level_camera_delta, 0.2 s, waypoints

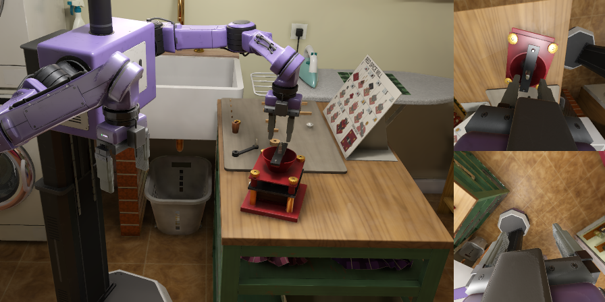R -183 543 881, 0 100 0, -53 0 -85, 94. L 178 633 1268, 0 100 0, -97 0 25, 40. Base. Camera 851, 2 48 88, 100 -4 0

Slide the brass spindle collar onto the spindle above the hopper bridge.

R500499501500500500500 L489506556500480500500 B500500500
